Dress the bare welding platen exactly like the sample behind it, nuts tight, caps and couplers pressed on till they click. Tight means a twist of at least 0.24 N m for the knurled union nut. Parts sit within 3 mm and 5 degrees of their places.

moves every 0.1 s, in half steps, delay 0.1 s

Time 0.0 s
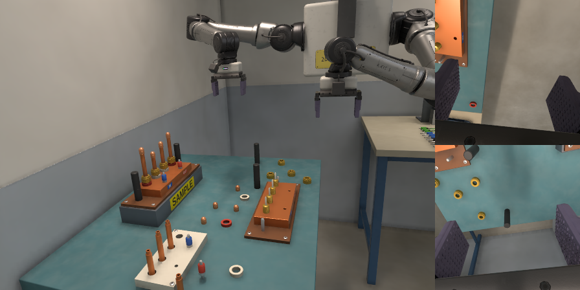C517 R506539529500600500406500533094e479474603 L581552465500600500594500467094e656537459

hold
L500492500e501488493
L500480500e502470484
L500464500e501454478
L500452500e500444474
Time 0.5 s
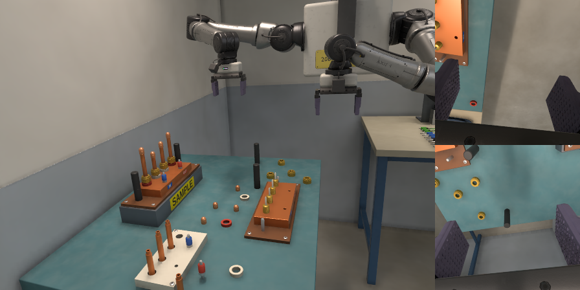C517 R506539529500600500406500533094e479474603 L581549465500600500594500467094e657534457

L500452500e501442476
L500460500e502446480
L500474500e503460486
hold
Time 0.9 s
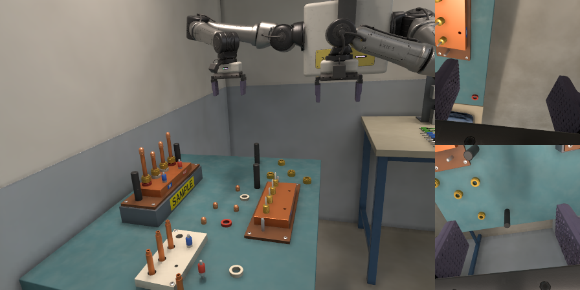C517 R506539528500600500406500533094e479474603 L581540465500600500594500467094e657522452

hold
L500500500
B500499497
B500498491
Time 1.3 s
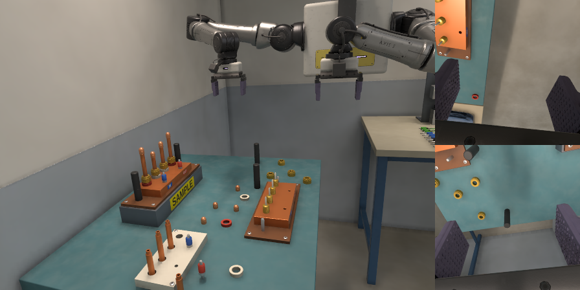C517 R506539529500600500406500533094e479474603 L581539465500600500594500467094e657520452

B500496481
B500494471
B500491462
B501489454
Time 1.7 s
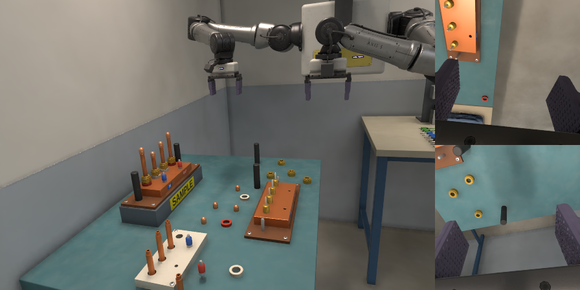C517 R502539537500600500408500539094e479474611 L573539469500600500592500461094e650520451

B501487446
B502485438
B503483432
B504482427
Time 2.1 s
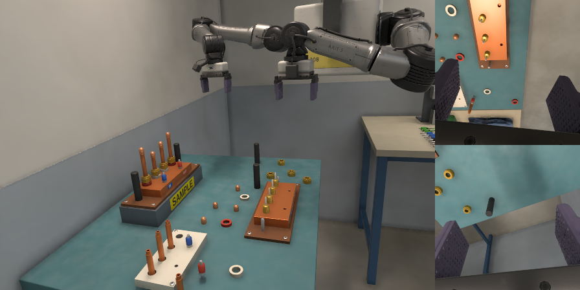C517 R493539559500600500416500554094e482474635 L552539481500600500584500446094e626520450

B505481423
B506480419
B508480417
B509480416
